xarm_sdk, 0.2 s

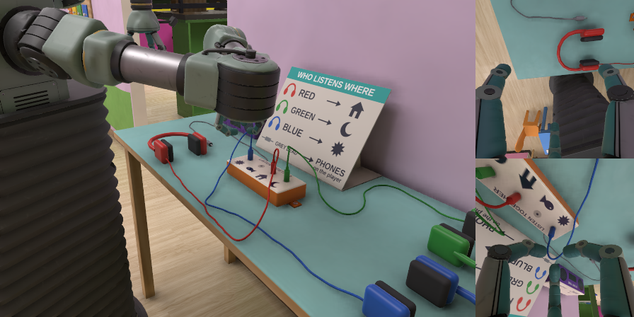R 408 -386 866, 35 1 -94, 9 99 5, 29, tips 0 -22 132, 19 11 132, -21 12 133. L 442 -23 997, 0 0 -100, 0 -100 0, 142, tips 0 82 147, 71 -41 147, -71 -41 147. Camera -374 -880 1196, 77 50 -40, 55 -84 0
right.set_servo_cartesian([407.9, -386.4, 866.4, 177.1, 20.5, 173.9])
right.set_gripper_position(176)
right.move_thumb(0.0, -22.0, 132.3)
right.move_index(19.0, 11.5, 132.4)
right.move_middle(-20.7, 11.7, 132.8)
left.set_servo_cartesian([442.2, -22.8, 996.6, -179.9, 0.0, 0.1])
left.set_gripper_position(850)
left.move_thumb(0.0, 82.0, 146.6)
left.move_index(71.1, -41.0, 146.5)
left.move_middle(-71.1, -41.0, 146.5)

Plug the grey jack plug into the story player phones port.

right.set_servo_cartesian([421.1, -369.0, 880.2, 170.9, 22.5, 181.7])
right.set_gripper_position(170)
right.move_index(18.9, 11.5, 132.4)
right.move_middle(-20.2, 11.0, 132.5)
left.set_servo_cartesian([442.5, -22.8, 996.5, -179.9, 0.0, 0.1])
